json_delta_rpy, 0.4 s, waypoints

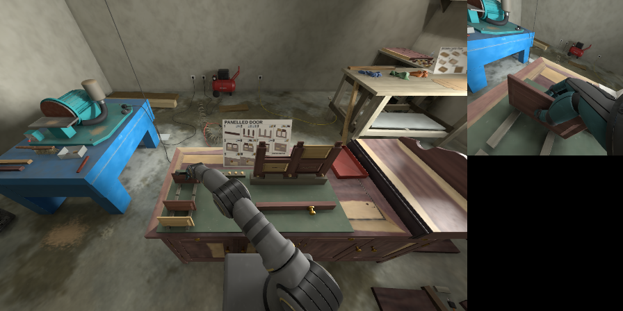R 575 421 79, -8 45 -89, 100 6 -6, 11, tips 14 29 104, 19 53 104, 4 52 102. Base. Head 0 45. Camera 21 160 806, 71 0 -71, 0 -100 0

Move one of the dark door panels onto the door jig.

{"arm": {"position": {"x": 0.3, "y": 0.0, "z": -9.1}, "rotation": {"roll": 0.1, "pitch": 0.0, "yaw": 0.0}, "grip": 0.00, "thumb": {"thumb_x": 0.5, "thumb_y": 14.3, "thumb_z": -5.2}, "index": {"index_x": -0.5, "index_y": -6.5, "index_z": -2.2}, "middle": {"middle_x": 0.2, "middle_y": -7.2, "middle_z": -3.3}}, "base": {"forward": 0.1, "left": -0.1, "turn_left": 0.0}}
